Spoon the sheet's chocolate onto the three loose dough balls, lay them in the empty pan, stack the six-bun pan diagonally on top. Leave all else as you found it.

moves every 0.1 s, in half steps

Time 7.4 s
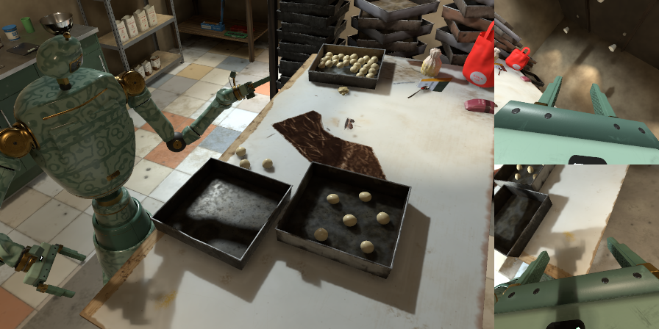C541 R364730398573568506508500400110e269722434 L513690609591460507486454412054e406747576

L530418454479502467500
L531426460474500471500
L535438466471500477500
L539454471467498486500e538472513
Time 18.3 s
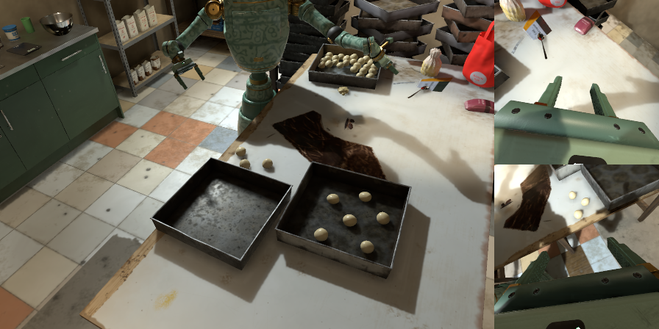C541 R419730678553568450432500427110e381722771 L676731685573568509512500401054e609706746

B494510496
B495509497
B496507497
B497505498
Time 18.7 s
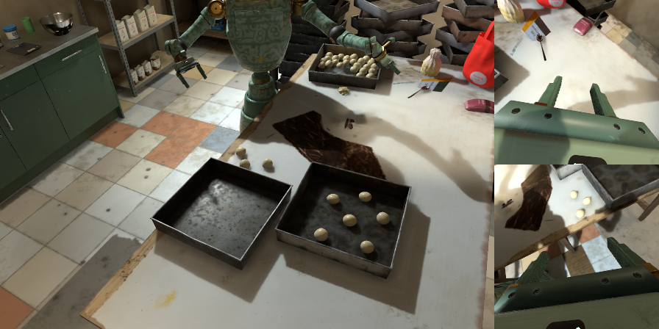C541 R421730681553568449431500428110e384722774 L678731685573568508511500401054e612706748

hold
hold
hold
hold
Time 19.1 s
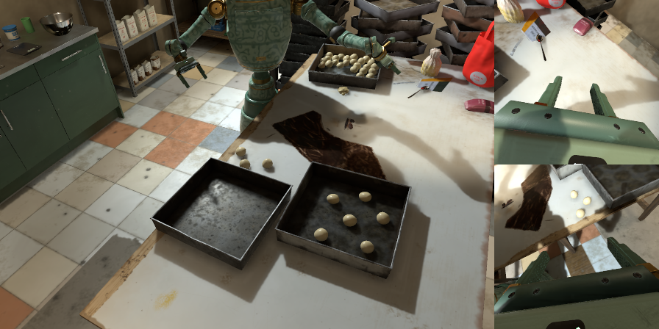C541 R421730681553568449431500428110e384722775 L678731685573568508511500401054e612706748

hold
hold
R500506500e492496503 L500506500
R500516500e482496504 L500516500e499522497
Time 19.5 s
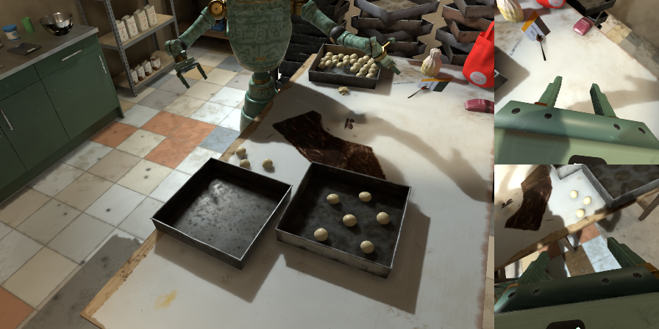C541 R421731681553568449431500428110e384721775 L678732685573568508511500401054e612706748

R500528500e479504505 L500528500e499538497
R500538500e479514505 L500538500e499550497
R500546500e481520506 L500548500e499556497
R500550500e484522505 L500552500e499558497
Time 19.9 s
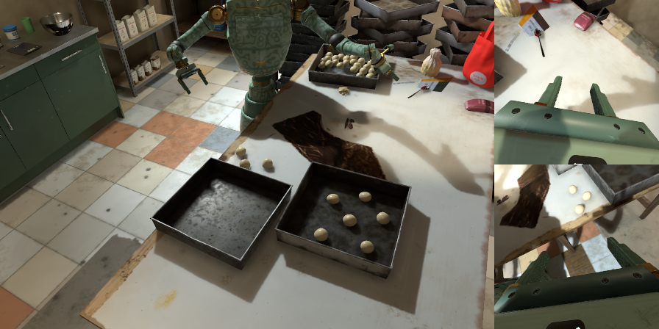C541 R421741680553568450431500428110e380724776 L678741685573568508511500401054e612716747

R499546502e485524504 L500546500e502554496
R499542502e488526501 L500540500e504554497
R500540500e489528499 L499538502502500501500e502554496
R500542500e489528499 L499540502e502554496
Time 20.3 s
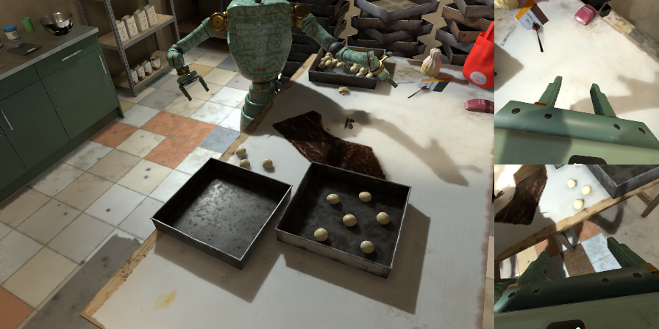C541 R421750680553568450431500428110e377730777 L678751685573568508511501401054e612728747

R499542502502500501500e489528499 L500544500e502556496
R499542502e489530499 L502544501e502558496
R500538500e489530499 L502540501e502558496
R500540500e491530500 L499540502e502558496
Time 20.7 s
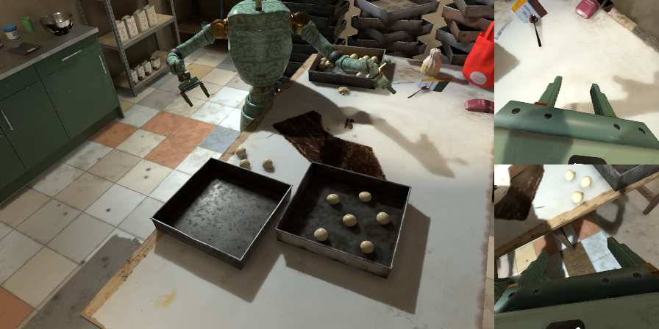C541 R421760680553569450431501428110e375736777 L678760685573568508510501401054e613741746

R500542500e490528502 L500540500e502556496
R499542502e490526502 L500540500e500556496
R502538501e490526502 L502540501e500556496
R500538500e491524500 L501542503e500558496
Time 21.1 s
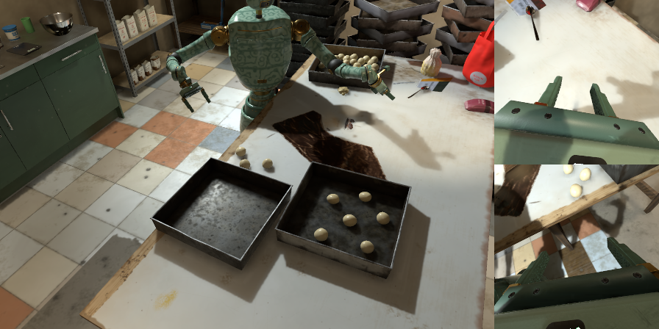C541 R421769680553569450431501428110e373742777 L678769685573568508511501401054e613753745

R501542503e490524502 L499542502e500558496
R499540502e490522502 L500540500e498558495
R500538500e490520502 L500538500e499558493
R500534500498500499500e488516501 L499534502e499558493
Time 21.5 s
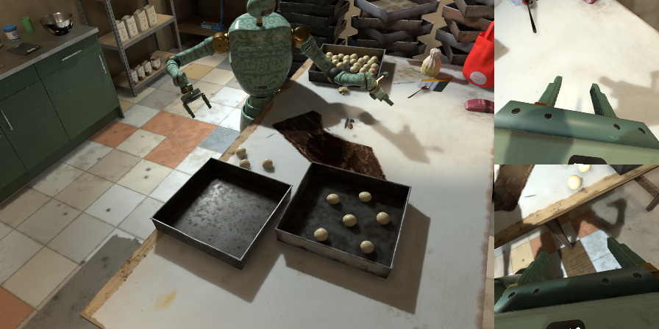C541 R421778680553569450431501428110e370746777 L678778685573568508510501401054e613765744

R501530503e488512501 L499528502e498558490
R501518503e491504500 L501518503498500499500e496544491
Re496496500 Le496522496
hold
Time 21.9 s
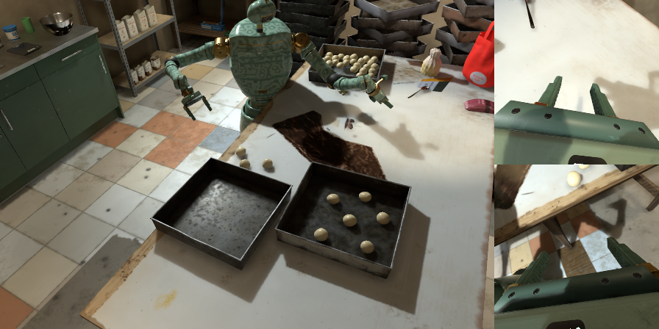C541 R421781680553568450431500428110e369747777 L678781685573568507510500401054e612774742

hold
hold
hold
L526494524504494502500
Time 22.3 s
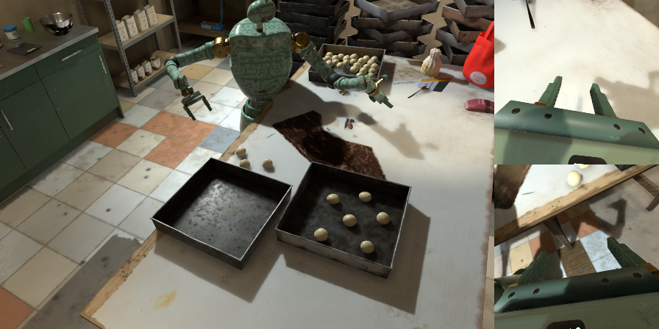C541 R421781681553568450431500428110e369747777 L678781685573568508511500401054e612774742

L556490548504490504507
L581496565504488504500
L590506574504486502513
L593514582504486502500
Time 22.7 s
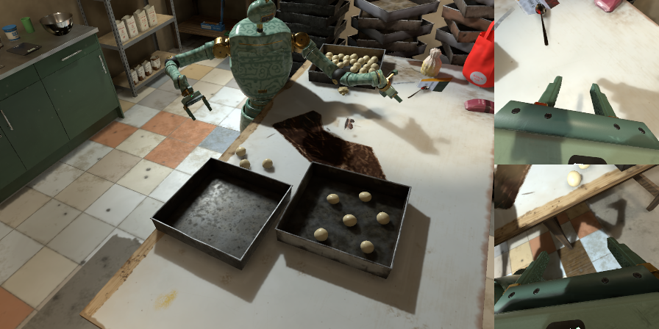C541 R421781681553568450431500428110e369747777 L696781700570570518521504402054e620770747

L591516586502488501518
L588518591501488498500
L583520593502488496504
L578522595500490496500
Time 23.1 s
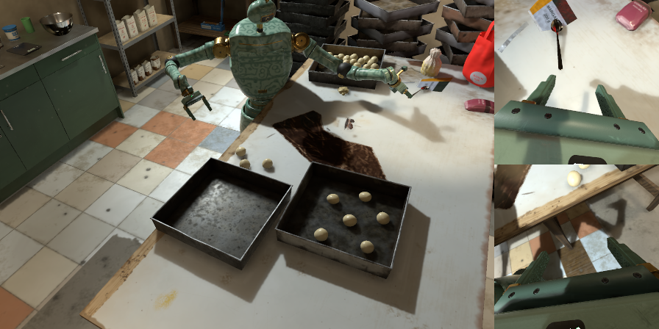C541 R421781681553568450431501428110e369747777 L714786719568569525529505405076e629765757

L576522599498490495500
L571526598499490493500
L564528595497490492500
L553532578497492492500
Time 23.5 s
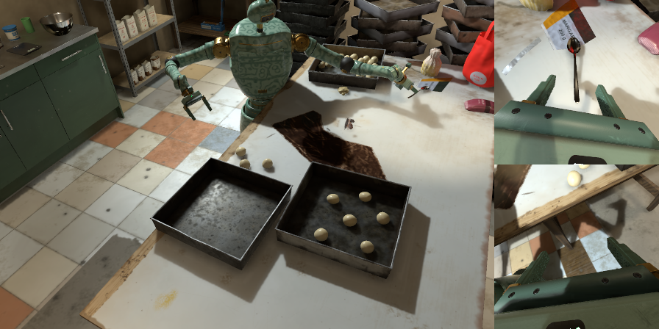C541 R421781681553568450431501428110e369747777 L729792740570566529536502407076e635762769

L541534556497494492500
L522524531498496495500
hold
hold
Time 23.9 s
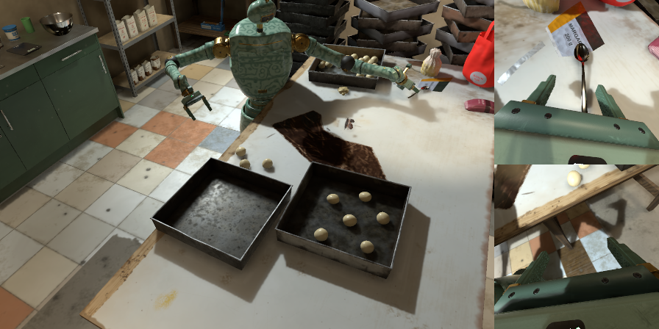C541 R421781681553568450431501428110e369747777 L733796745571564530539500408076e636762772

hold
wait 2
L498500499
L499500497
hold
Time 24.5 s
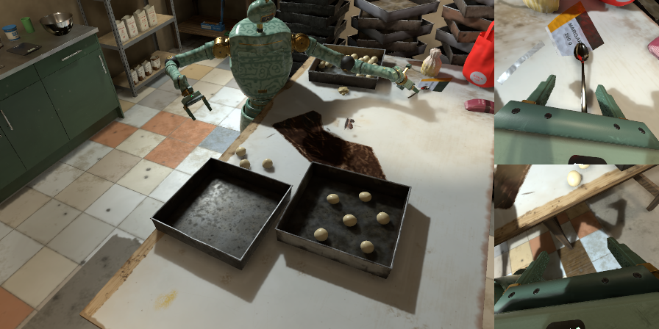C541 R421781681553568450431500428110e369747777 L733796745571564530539500408076e636762772

L500500500
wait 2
L499502502
L499506502500502500500
L500508500
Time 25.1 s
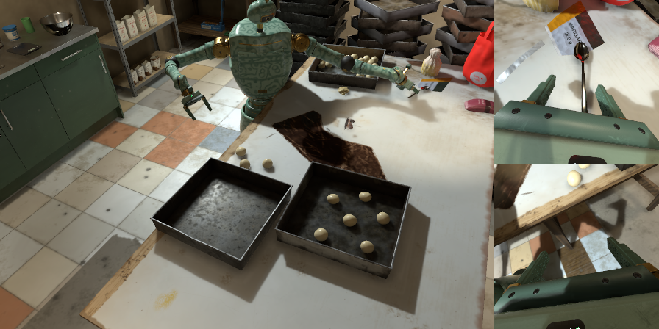C541 R421781681553568450431500428110e369747777 L733797745571564529538500408076e636762772

L500508500500502500500
L499510502500502500500
L501510503500502500500
L501510503500502500500
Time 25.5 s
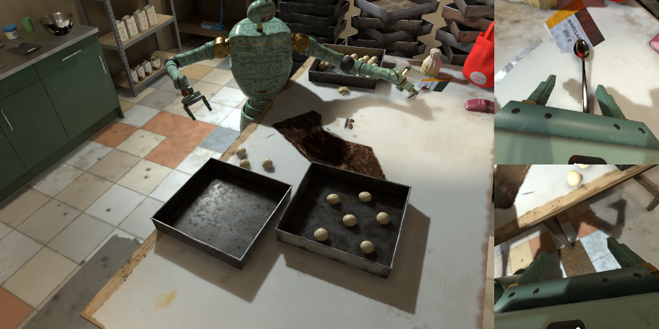C541 R421781681553568450431500428110e369747777 L733799745571564528537500407076e635763773

L500508500
L500508500
L499508502
L499508502
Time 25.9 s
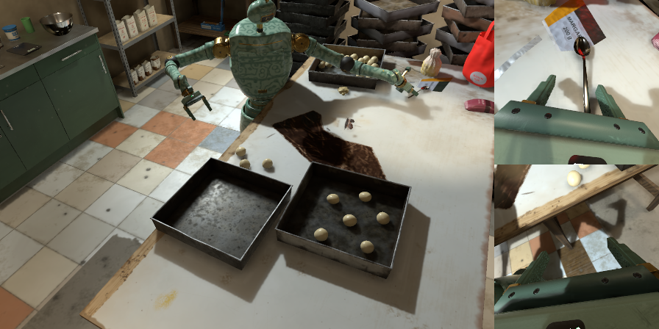C541 R421781681553568450431500428110e369747777 L733801745572564528536500407076e635763773

L500508500
L500508500
L499508502
L500500500
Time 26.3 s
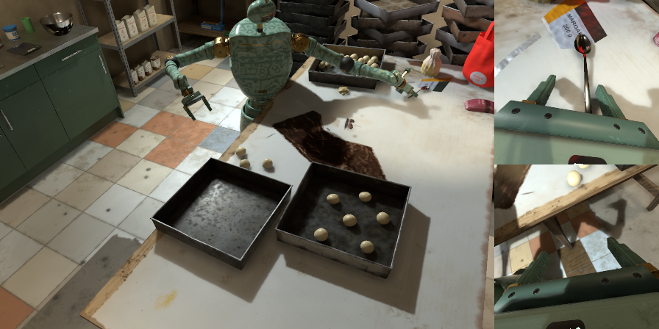C541 R421781681553568450431501428110e369747777 L733802745572564528536500407077e635763772

hold
hold
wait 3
L499500502500500500484
L499498502
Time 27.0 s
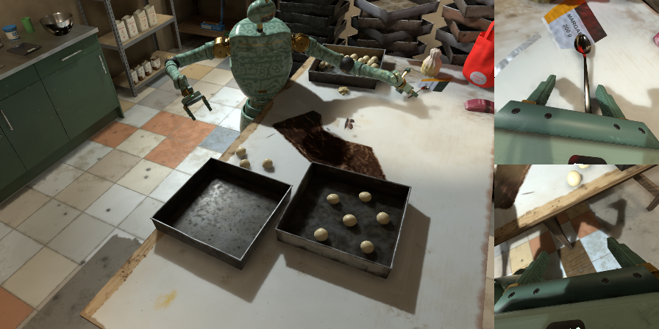C541 R421781681553568450431500428110e369747777 L733802745572564528536500407072e635763772

hold
hold
L502498501500500500482
hold
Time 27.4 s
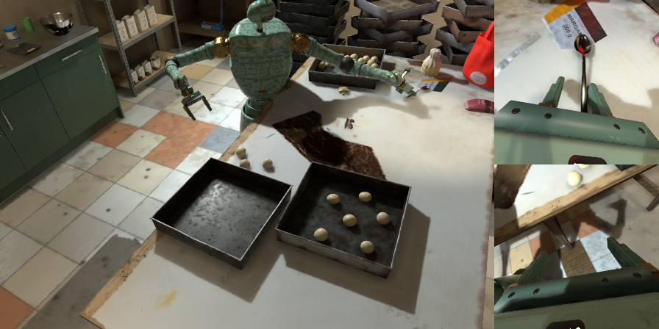C541 R421781681553568450431500428110e369747777 L733802745572564528536500407042e635763772

L499498502500500500482
hold
L500500500500500500488
L500500500
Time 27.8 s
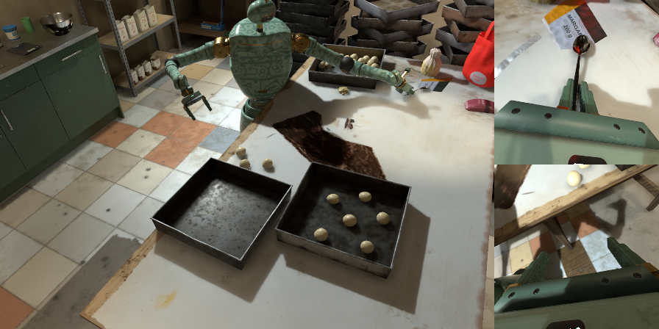C541 R421781681553568450431500428110e369747777 L733802745572564528536500407012e635763772

L500500500500500500488
hold
hold
L499492502
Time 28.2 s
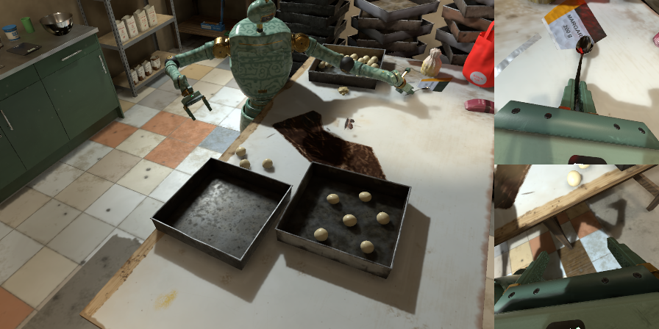C541 R421781681553568450431500428110e369747777 L733802745572564528536500407009e635763772

L499480502
L500466500
L502454501
L500460500
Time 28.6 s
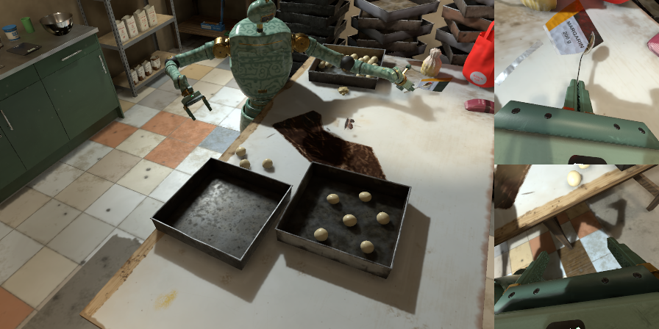C541 R421781681553568450431500428110e369747777 L733796745572564528536500407002e636762774

hold
hold
hold
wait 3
L501496503
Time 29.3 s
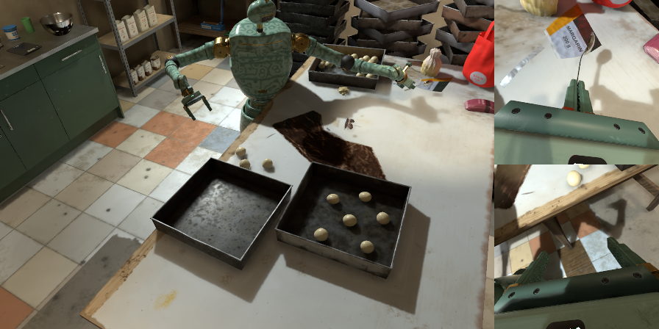C541 R421781681553568450431500428110e369747777 L733793745572564528536500407002e636762774

hold
hold
L500500500
hold
L498496499496498500500
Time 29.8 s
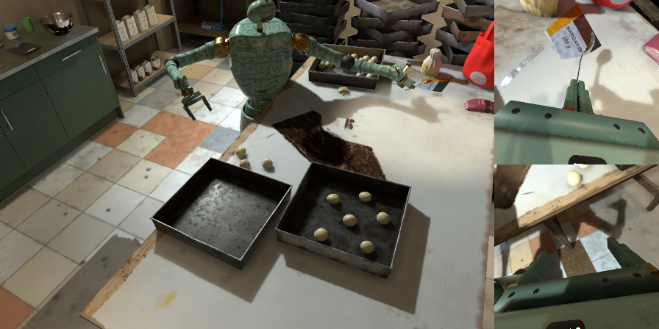C541 R421781681553568450431500428110e369747777 L733793745572564528536500407002e636762774

L495482493477486502500
L490470484457472501500
L484460474444460501500
L479456467438454503500
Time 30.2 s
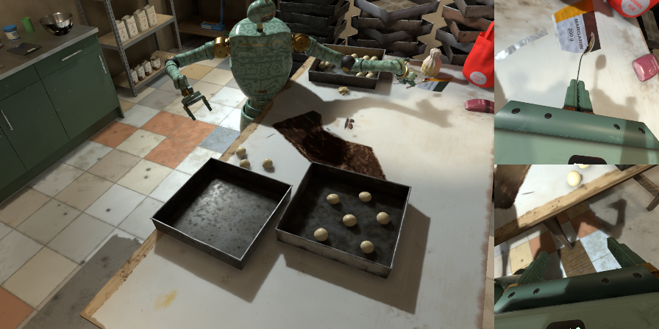C541 R421781681553568450431500428110e369747777 L731786741566573520556471423002e636761771

L476454463437452504500
L475456461438450507500
L472458457440448508500
L471460456441446511500
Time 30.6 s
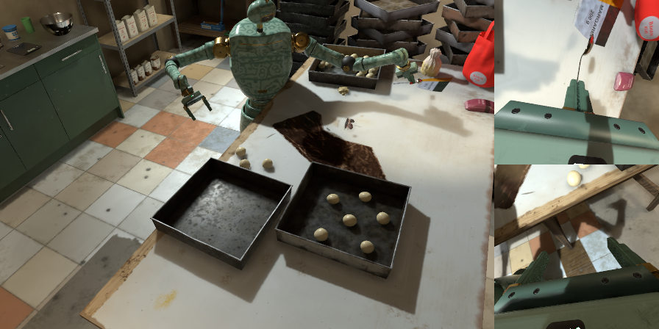C541 R421781681553568450431500428110e369747777 L725777732556583507580449468002e635757762

L470460458443444512500
L468464457444444514500
L466468456445442517500
L466472456445442520500
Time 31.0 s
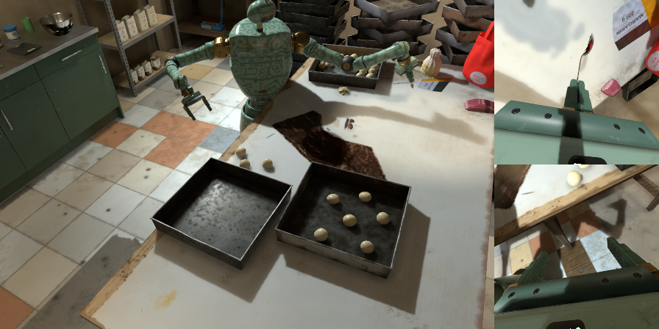C541 R421781681553568450431500428110e369747777 L718770723546589492587457526002e632753752

L466474456447440520500
L463478457448438523500
L462484456449438526500
L462490459452438529500
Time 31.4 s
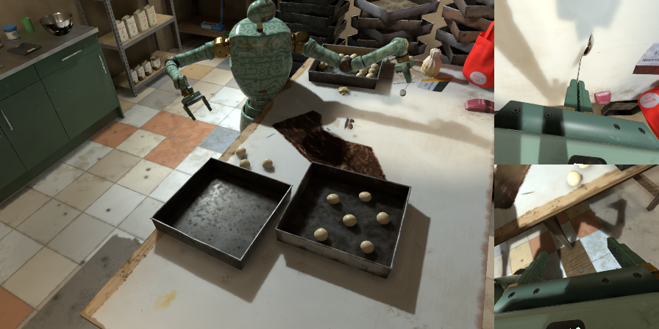C541 R421781681553568450431500428110e369747777 L710766713537590476568492573002e627749743

L462494461453438532500
L460500460453438535500
L457506461454438537500
L458512463456440538500
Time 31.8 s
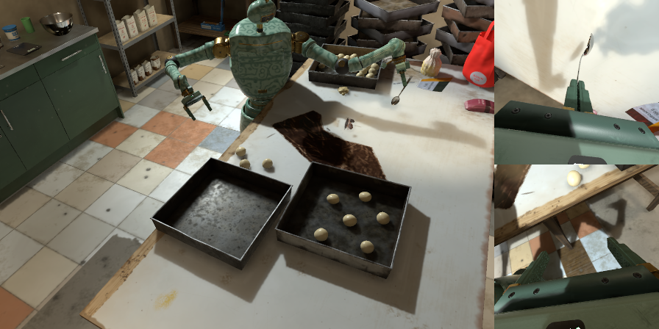C541 R421781681553568450431500428110e369747777 L701767705528587459525534590002e620747734

L458518468459442542500
L458524468460442545500
L457528470461444546500
L456534471463446546500
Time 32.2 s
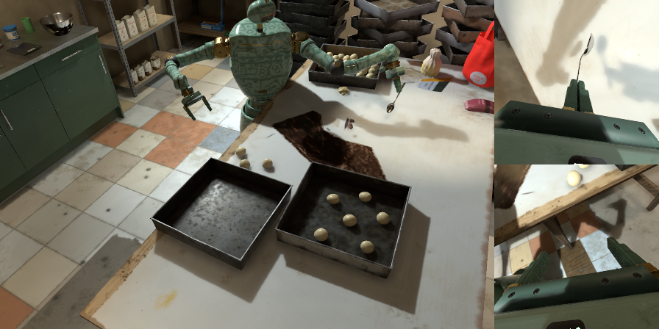C541 R421781681553568450431500428110e369747777 L692772698521580444473560575002e612746726

L457540474462450548500
L459544475463450551500
L462548477466452550500
L463550479468456551500
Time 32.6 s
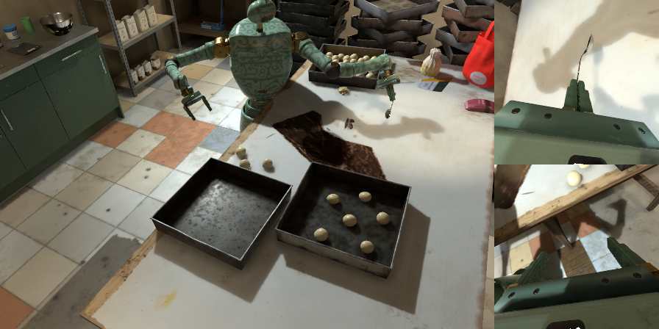C541 R421781681553568450431500428110e369747777 L684783692516569430429557540002e604745721

L468550484470462550500
L477548488474468543500
L487546494483478529500
L494544499492488516500
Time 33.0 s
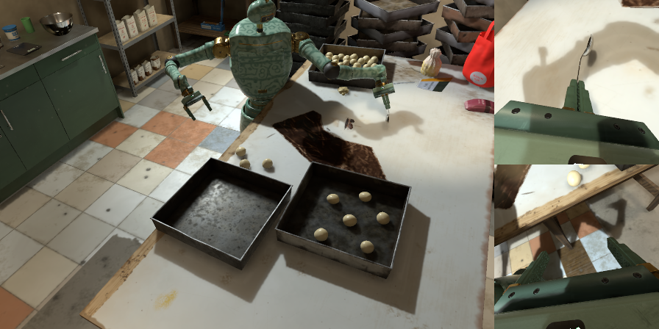C541 R421781681553568450431500428110e369747777 L679793690513561422409539515002e602745720

L499540502496496507500
L499534502499500502537
L499520502
hold
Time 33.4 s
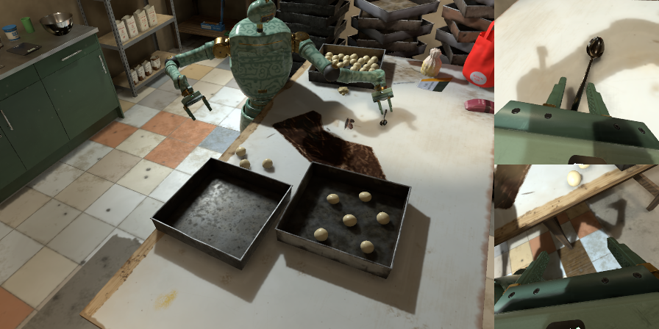C541 R421781681553568450431501428110e369747777 L679799690513561422408538514039e603749721

L500498500
L501492503
L500474509
L497456514499500502500
